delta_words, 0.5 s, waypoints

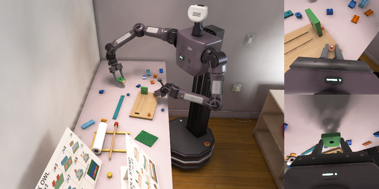R -199 1105 1708, 34 86 -37, 73 0 68, 56. L 102 1140 1534, -45 68 58, 79 0 62, 20. Base. Camera 1177, 0 60 80, 100 1 0

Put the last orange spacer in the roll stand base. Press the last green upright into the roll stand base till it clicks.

R right 0 close 10 L right 0 tipaway 0 open 20 B500500500
